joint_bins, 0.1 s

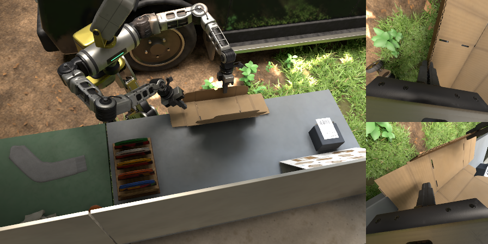R joints 102 7 -107 102 59 -53 149, 455 121 836, 49 41 -77, 44 64 63, 0. L joints 107 60 -114 84 103 -66 -104, 532 355 827, 24 -16 -96, 79 -54 29, 3. Torso joints 270. Base. Camera 993 -538 2146, -32 39 -87, 72 69 5

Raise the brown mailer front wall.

116 126 135 141 112 111 140 0 127 128 128 128 128 129 128 1 130 128 128 128
